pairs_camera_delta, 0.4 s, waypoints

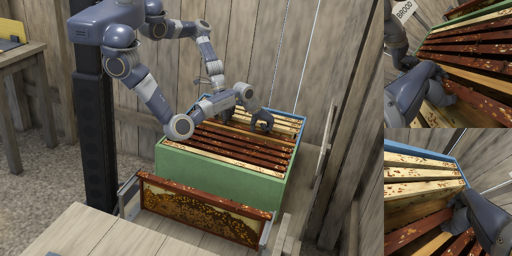R 288 20 1559, -6 86 51, 95 -10 29, 25, tips 14 19 124, 16 73 125, 6 44 73, -10 41 65, -22 39 58. L 123 -24 1614, -7 88 47, -46 -45 76, 29, tips 14 -16 124, 14 -77 125, 6 -43 74, -10 -40 66, -22 -39 60. Base. Camera 983, 6 -85 -52

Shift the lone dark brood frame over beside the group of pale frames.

R: position x=+0 y=+4 z=+0 rotation rx=+0.3 ry=+0.0 rz=-0.4 grip=-21 thumb thumb_x=+5 thumb_y=+31 thumb_z=-9 index index_x=+3 index_y=-28 index_z=-9 middle middle_x=+0 middle_y=+0 middle_z=-4 ring ring_x=+0 ring_y=+0 ring_z=-4 little little_x=+1 little_y=+1 little_z=-4 | L: position x=-2 y=+4 z=+0 rotation rx=+0.8 ry=+0.7 rz=+0.5 grip=-24 thumb thumb_x=+3 thumb_y=-28 thumb_z=-6 index index_x=+4 index_y=+29 index_z=-7 middle middle_x=+1 middle_y=+0 middle_z=-3 ring ring_x=+0 ring_y=+0 ring_z=-3 little little_x=+1 little_y=+0 little_z=-3 | base forward=+0 left=+0 turn_left=+0.0
